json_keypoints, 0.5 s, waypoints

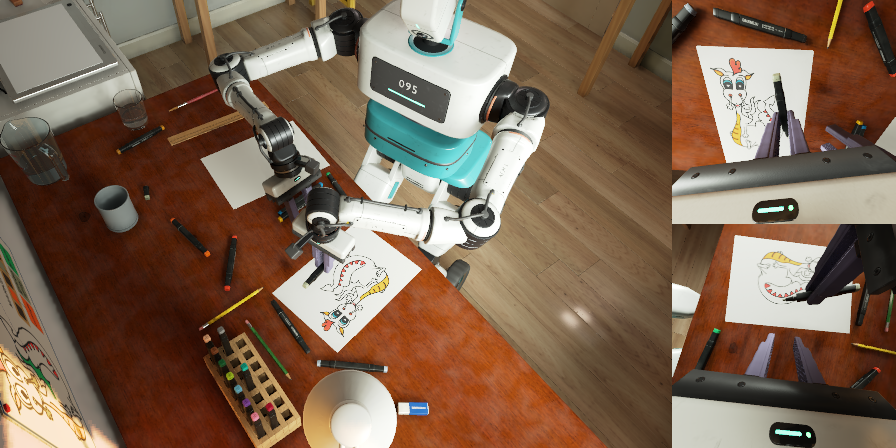R 444 -56 68, 6 37 -93, 99 -17 0, 36. L 504 35 67, -11 -7 -99, 5 -100 7, 14. Base. Camera 1034 441 1133, -48 -34 -81, -60 80 2
{"right": {"points": [436.6, -100.2, 178.8, 416.8, -51.1, 67.6, 471.7, -60.7, 67.5]}, "left": {"points": [517.0, 43.5, 185.5, 504.6, 17.9, 67.7, 502.8, 51.6, 65.4]}, "base": [0.0, 0.0, 0.000]}

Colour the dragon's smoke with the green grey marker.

{"right": {"points": [468.7, -21.7, 155.4, 449.2, 27.6, 44.2, 504.1, 17.9, 44.3]}, "left": {"points": [491.5, 108.2, 195.6, 533.9, 85.1, 85.3, 538.3, 104.6, 84.7]}, "base": [-0.1, 0.0, 0.000]}
